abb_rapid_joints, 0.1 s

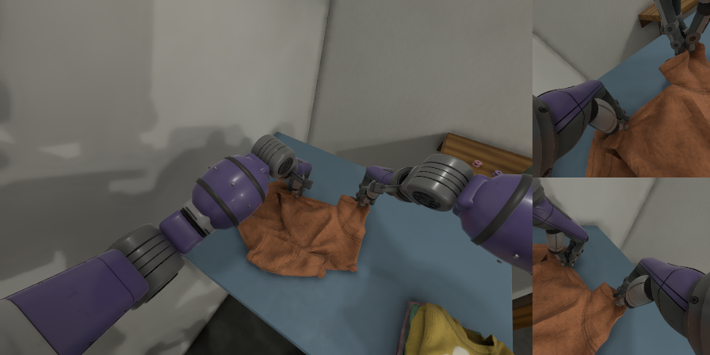R joints 75 53 -71 106 39 -56 60, 530 -176 74, -1 14 -99, 100 5 0, 0, tips 14 42 125, 22 50 126, 4 49 126, -12 47 122. L joints 61 8 -42 76 25 -66 14, 574 -21 26, -5 -3 -100, -89 45 3, 0, tips 14 -38 125, 22 -50 126, 5 -49 126, -13 -47 122. Torso joints 459. Base. Head 8 48. Camera 152 11 544, 66 9 -74, 14 -99 0
T_ROB_R: MoveAbsJ [75.0,53.4,-71.3,106.3,39.2,-55.6,59.7], vmax, fine, tool0;
T_ROB_R: g_MoveTo 0.0;
T_ROB_R: Set_thumb [13.6,41.6,125.3];
T_ROB_R: Set_index [21.6,50.4,125.7];
T_ROB_R: Set_middle [4.0,49.2,126.3];
T_ROB_R: Set_ring [-12.2,47.0,121.8];
T_ROB_L: MoveAbsJ [60.8,7.7,-42.5,76.3,25.2,-65.9,13.8], vmax, fine, tool0;
T_ROB_L: g_MoveTo 0.0;
T_ROB_L: Set_thumb [14.0,-38.4,124.8];
T_ROB_L: Set_index [21.9,-50.3,125.6];
T_ROB_L: Set_middle [4.8,-49.4,126.3];
T_ROB_L: Set_ring [-12.9,-47.3,121.7];
Set_torso [459.2];
Set_base [0.0,0.0,0.0];
Set_head [8.0,47.9];

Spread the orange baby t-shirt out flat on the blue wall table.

T_ROB_R: MoveAbsJ [75.0,53.4,-71.3,106.4,39.1,-55.6,59.7], vmax, fine, tool0;
T_ROB_R: g_MoveTo 0.3;
T_ROB_R: Set_thumb [22.0,87.7,97.9];
T_ROB_R: Set_index [17.4,23.3,111.0];
T_ROB_R: Set_middle [5.4,33.0,117.2];
T_ROB_R: Set_ring [-12.2,46.9,121.8];
T_ROB_L: MoveAbsJ [60.1,9.1,-41.8,79.9,25.0,-66.5,14.3], vmax, fine, tool0;
T_ROB_L: Set_thumb [21.0,-82.9,97.8];
T_ROB_L: Set_index [17.6,-22.4,110.7];
T_ROB_L: Set_middle [5.5,-33.9,117.0];
T_ROB_L: Set_ring [-12.9,-47.2,121.7];
